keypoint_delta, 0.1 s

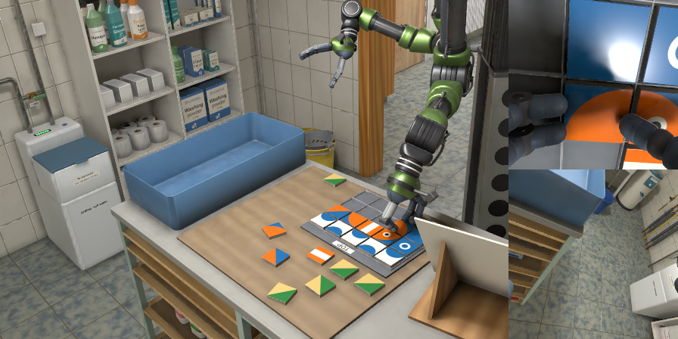R 159 619 1820, -79 50 -34, -60 -58 56, 126, tips 0 -75 146, 12 74 147, -12 74 147. L 281 792 1101, -1 100 -1, -79 -2 -62, 36, tips 0 27 129, 12 -26 131, -12 -26 131. Base. Camera 815, -5 48 88, 100 10 0

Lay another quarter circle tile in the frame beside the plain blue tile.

R500500500t500500500i500500500m500500500 L499492500492499494509500506t500507503i500493503m500493503 B500500500
